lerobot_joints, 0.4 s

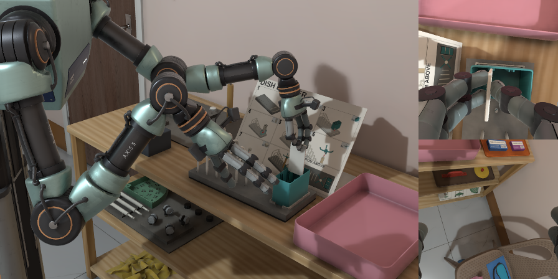R joints 8 14 137 6 -104 62, 505 -287 1111, 65 -9 -75, 41 -79 45, 126, tips 0 -75 146, 12 74 147, -12 74 147. L joints 48 -6 55 4 -87 52, 702 147 982, 26 -15 -96, -66 -75 -6, 0, tips 0 9 145, 12 -7 147, -12 -7 147. Torso joints 810. Base. Camera 405 -1125 1606, 2 90 -43, 100 -2 1
{"right_j1.pos": 7.8, "right_j2.pos": 13.9, "right_j3.pos": 136.9, "right_j4.pos": 6.4, "right_j5.pos": -103.7, "right_j6.pos": 61.7, "right_grip.pos": 100, "right_thumb_x.pos": 0.0, "right_thumb_y.pos": -74.9, "right_thumb_z.pos": 145.6, "right_index_x.pos": 11.5, "right_index_y.pos": 73.7, "right_index_z.pos": 146.7, "right_middle_x.pos": -11.5, "right_middle_y.pos": 73.7, "right_middle_z.pos": 146.7, "left_j1.pos": 47.6, "left_j2.pos": -6.0, "left_j3.pos": 55.1, "left_j4.pos": 3.7, "left_j5.pos": -87.3, "left_j6.pos": 52.4, "left_grip.pos": 0, "left_thumb_x.pos": 0.0, "left_thumb_y.pos": 9.0, "left_thumb_z.pos": 145.0, "left_index_x.pos": 11.5, "left_index_y.pos": -6.9, "left_index_z.pos": 146.7, "left_middle_x.pos": -11.5, "left_middle_y.pos": -7.0, "left_middle_z.pos": 146.7, "t1.pos": 810.4, "forward.pos": 0.0, "left.pos": 0.0, "turn_left.pos": 0.0}

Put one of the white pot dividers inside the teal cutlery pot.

{"right_j1.pos": 7.8, "right_j2.pos": 13.9, "right_j3.pos": 136.9, "right_j4.pos": 6.4, "right_j5.pos": -103.7, "right_j6.pos": 61.7, "right_grip.pos": 100, "right_thumb_x.pos": 0.0, "right_thumb_y.pos": -74.9, "right_thumb_z.pos": 145.6, "right_index_x.pos": 11.5, "right_index_y.pos": 73.6, "right_index_z.pos": 146.8, "right_middle_x.pos": -11.5, "right_middle_y.pos": 73.6, "right_middle_z.pos": 146.8, "left_j1.pos": 47.4, "left_j2.pos": -5.9, "left_j3.pos": 53.8, "left_j4.pos": 3.7, "left_j5.pos": -85.7, "left_j6.pos": 52.3, "left_grip.pos": 0, "left_thumb_x.pos": 0.0, "left_thumb_y.pos": -2.8, "left_thumb_z.pos": 139.7, "left_index_x.pos": 11.5, "left_index_y.pos": 3.0, "left_index_z.pos": 142.5, "left_middle_x.pos": -11.5, "left_middle_y.pos": 2.9, "left_middle_z.pos": 142.5, "t1.pos": 810.4, "forward.pos": -0.1, "left.pos": 0.2, "turn_left.pos": 0.0}
